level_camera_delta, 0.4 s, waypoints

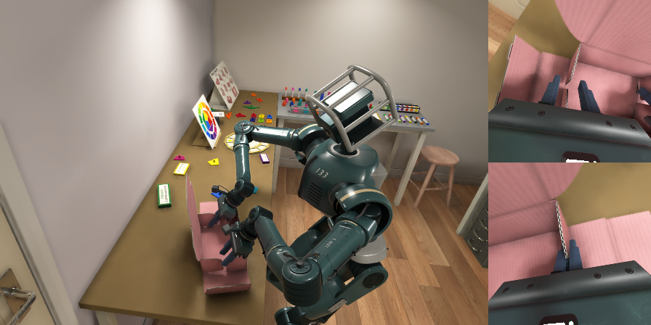R -91 890 969, -60 79 -10, -15 0 99, 2. L -27 836 741, -53 85 -3, -17 -7 98, 36. Base. Camera 916, 2 52 85, 100 -5 0

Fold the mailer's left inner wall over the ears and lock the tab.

R501509501499500501498 L513472436525503491503 B500500500
